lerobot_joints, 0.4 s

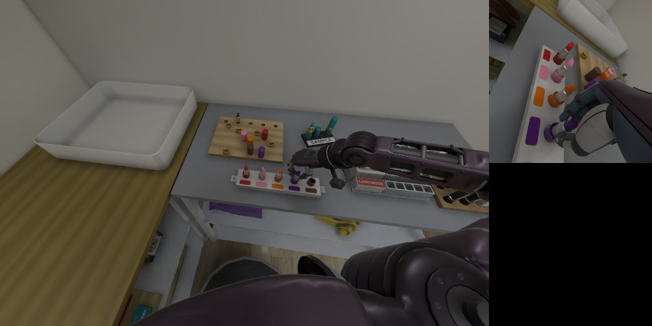R joints 92 91 -114 131 75 -36 -1, 360 -252 58, 0 0 -100, 74 68 0, 11, tips 12 25 104, 20 49 105, 4 48 105, -8 36 47, -18 35 43. Torso joints 617. Head -14 54. Camera 120 -21 528, 56 -14 -81, -25 -97 0
{"j1.pos": 92.2, "j2.pos": 90.6, "j3.pos": -114.0, "j4.pos": 130.5, "j5.pos": 75.5, "j6.pos": -36.5, "j7.pos": -0.5, "grip.pos": 14, "thumb_x.pos": 12.2, "thumb_y.pos": 24.6, "thumb_z.pos": 104.1, "index_x.pos": 19.8, "index_y.pos": 49.2, "index_z.pos": 105.3, "middle_x.pos": 4.3, "middle_y.pos": 48.0, "middle_z.pos": 105.1, "ring_x.pos": -8.3, "ring_y.pos": 35.8, "ring_z.pos": 46.8, "little_x.pos": -18.2, "little_y.pos": 35.0, "little_z.pos": 43.1, "t1.pos": 616.6, "pan.pos": -14.3, "tilt.pos": 54.4}

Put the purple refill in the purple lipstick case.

{"j1.pos": 92.3, "j2.pos": 90.7, "j3.pos": -113.9, "j4.pos": 130.6, "j5.pos": 75.7, "j6.pos": -36.7, "j7.pos": -0.6, "grip.pos": 18, "thumb_x.pos": 12.2, "thumb_y.pos": 24.5, "thumb_z.pos": 103.9, "index_x.pos": 19.7, "index_y.pos": 51.5, "index_z.pos": 105.4, "middle_x.pos": 4.3, "middle_y.pos": 51.9, "middle_z.pos": 105.0, "ring_x.pos": -8.3, "ring_y.pos": 35.8, "ring_z.pos": 48.1, "little_x.pos": -17.9, "little_y.pos": 35.1, "little_z.pos": 43.2, "t1.pos": 616.5, "pan.pos": -14.3, "tilt.pos": 54.4}
